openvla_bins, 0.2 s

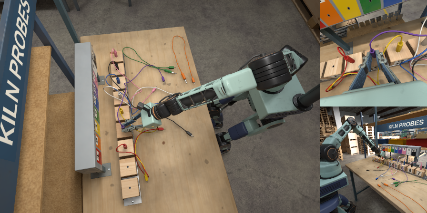R -158 96 945, -78 37 51, -17 -90 40, 16. Base. Camera 1008, 4 -41 -91

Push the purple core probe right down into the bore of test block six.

131 126 126 129 128 128 50 128 128 128
